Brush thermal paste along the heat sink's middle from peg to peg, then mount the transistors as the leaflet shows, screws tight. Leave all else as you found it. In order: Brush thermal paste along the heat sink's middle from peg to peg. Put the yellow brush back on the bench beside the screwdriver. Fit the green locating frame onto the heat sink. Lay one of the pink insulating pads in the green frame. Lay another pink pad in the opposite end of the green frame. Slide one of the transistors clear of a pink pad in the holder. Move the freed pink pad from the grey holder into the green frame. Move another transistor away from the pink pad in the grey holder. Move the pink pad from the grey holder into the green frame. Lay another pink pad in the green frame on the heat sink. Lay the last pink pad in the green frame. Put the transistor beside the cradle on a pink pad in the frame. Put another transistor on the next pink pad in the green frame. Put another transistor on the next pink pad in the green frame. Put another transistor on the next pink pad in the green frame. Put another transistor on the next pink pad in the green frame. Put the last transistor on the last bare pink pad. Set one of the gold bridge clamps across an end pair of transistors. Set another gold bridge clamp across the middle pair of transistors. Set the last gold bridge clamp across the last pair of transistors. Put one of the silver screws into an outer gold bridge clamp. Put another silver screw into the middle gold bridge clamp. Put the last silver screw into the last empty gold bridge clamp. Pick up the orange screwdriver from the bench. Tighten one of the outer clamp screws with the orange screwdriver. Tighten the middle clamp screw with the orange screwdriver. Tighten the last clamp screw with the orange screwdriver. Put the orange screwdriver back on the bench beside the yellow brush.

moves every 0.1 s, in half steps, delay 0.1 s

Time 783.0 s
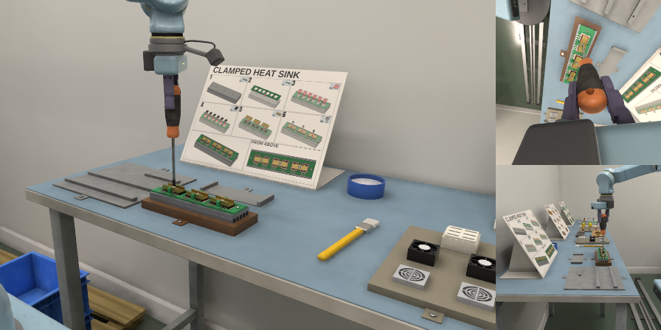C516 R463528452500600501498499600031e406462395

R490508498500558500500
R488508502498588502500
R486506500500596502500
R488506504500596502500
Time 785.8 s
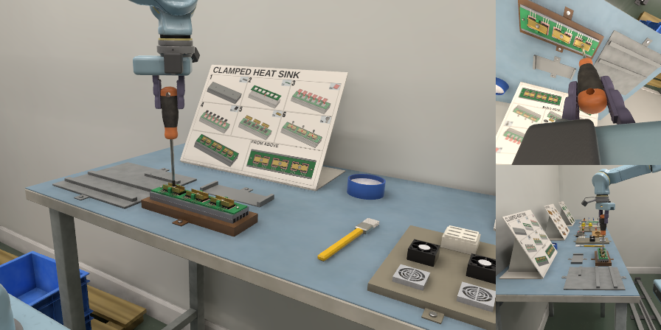C516 R465529456500600501401500514031e407463399

R500508498498506500500
hold
hold
R500500502
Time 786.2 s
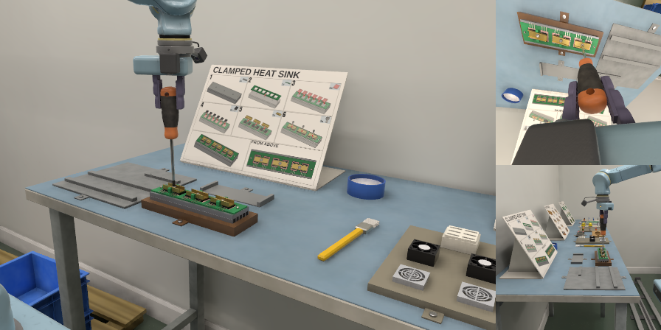C516 R465529456500600501402500518031e407463399

R500492504498494500500
R498492508498458500500
R496496508500420500500
R496500510500402500500
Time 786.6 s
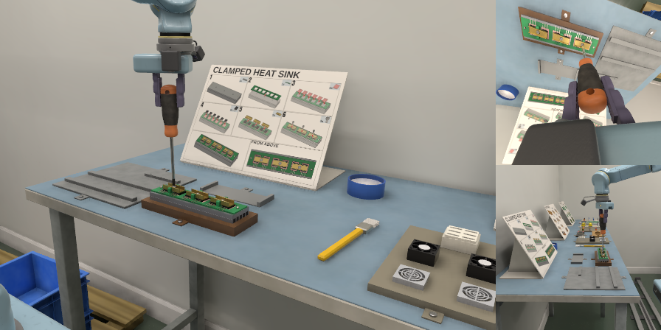C516 R465528457500600500400500496031e408463400

R494500510500398500500
R488502510498398498500
R486502508498396498500
R488500502500398500500
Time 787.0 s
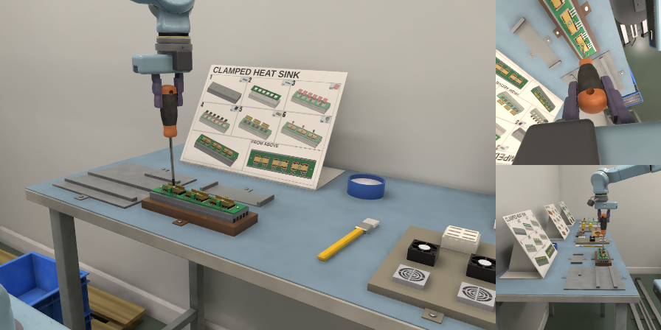C516 R463528459500600500431500428031e408463400

R488500500500398500500
R488500498500396500500
R488500500498398500500
R488500496498400498500
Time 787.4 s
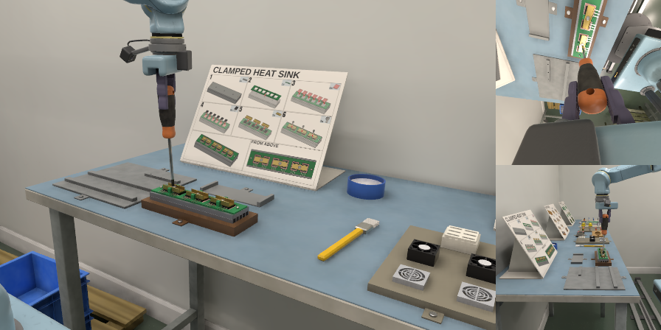C516 R460528459500600500501500400031e407463398

R488500490500400498500
R494500488500402500500
R496500488500402500500
R494500488500404498500
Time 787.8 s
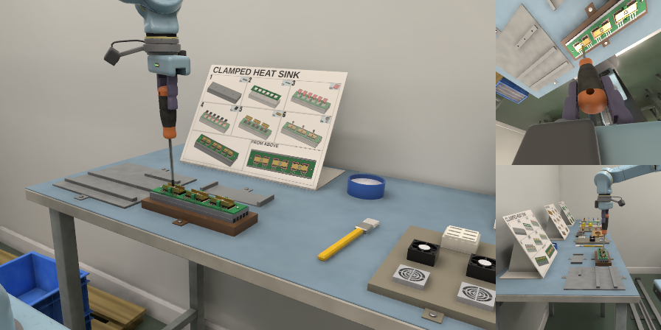C516 R458528457500600500569500428031e405462396

R496498488500406498500
R502500492498406500500
R504500490498406500500
R502500488500406498500
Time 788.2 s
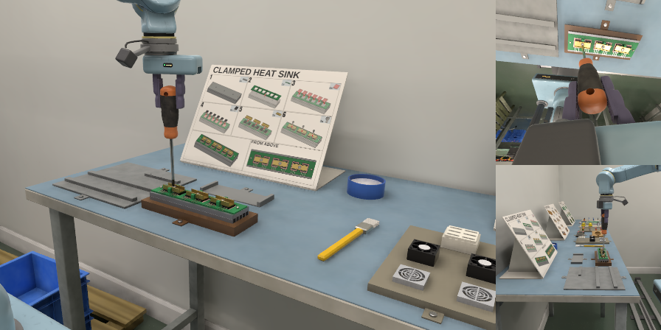C516 R458528455500600500600500492031e405462394

R504500490500406498500
R510500492500406500500
R512500492500406500500
R508498494500404498500
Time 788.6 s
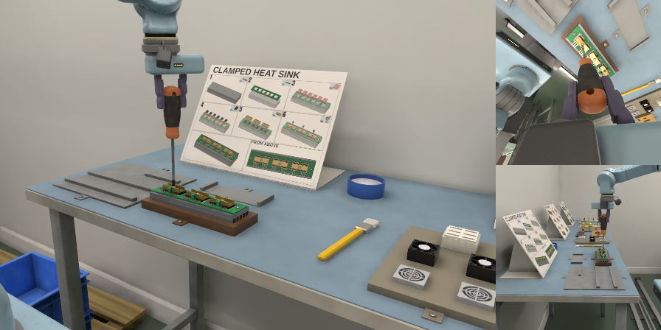C516 R460528453500600500581500559031e405462394

R510498496500404498500
R514500498500404500500
R514500500500406500500
R510502502500428500500
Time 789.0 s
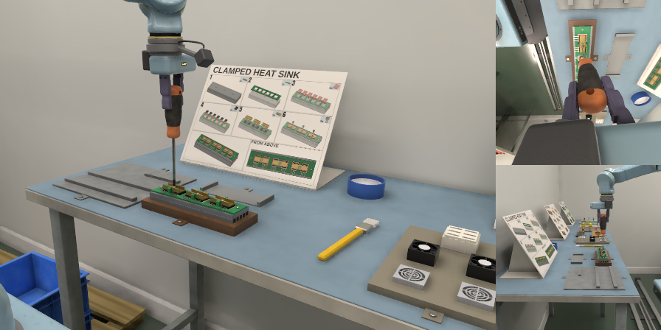C516 R462528452500600500522500598031e406462394

R504508500500464500500
R498510500500512500500
R490508498500560500500
R484510498500588500500
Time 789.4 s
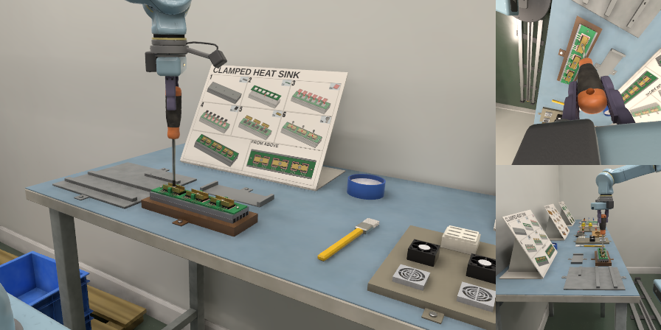C516 R462529452500600501509499600031e406462394

R484508500500596500500
R486506506498596502500
R490506508498596504500
R492506508500596504500
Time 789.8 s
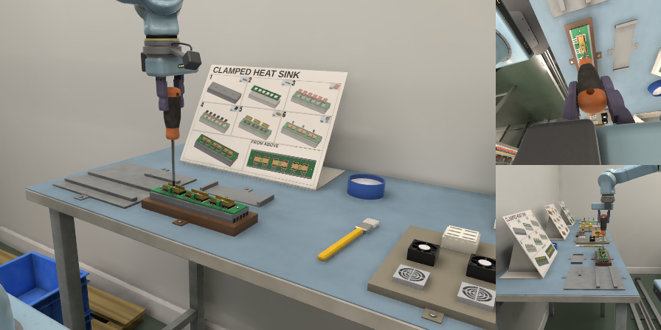C516 R459529453501600500572499570031e404462394

R490508510500596502500
R492508512500598502500
R494508514500596502500
R500508514500596504500
